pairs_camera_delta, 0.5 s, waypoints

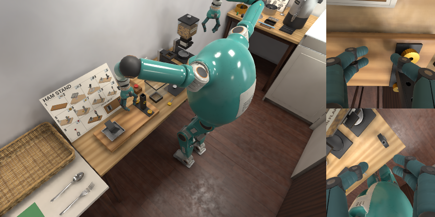R 323 -549 1389, -6 61 79, 99 -6 12, 44, tips 0 -31 145, 12 30 147, -12 30 147. L -206 -18 1276, 10 70 71, 69 -56 46, 39, tips 0 26 145, 12 -30 147, -12 -30 147. Base. Camera 1059, 4 -62 -79

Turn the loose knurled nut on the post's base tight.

R: position x=+0 y=+0 z=+0 grip=+1 thumb thumb_x=+0 thumb_y=-1 thumb_z=+0 index index_x=+0 index_y=+0 index_z=+0 middle middle_x=+0 middle_y=+0 middle_z=+0 | L: position x=-3 y=-19 z=+15 rotation rx=+0.0 ry=-0.1 rz=+0.0 grip=+7 thumb thumb_x=+0 thumb_y=+7 thumb_z=+1 index index_x=+0 index_y=+0 index_z=+0 middle middle_x=+0 middle_y=+0 middle_z=+0 | base forward=+0 left=+0 turn_left=+0.0
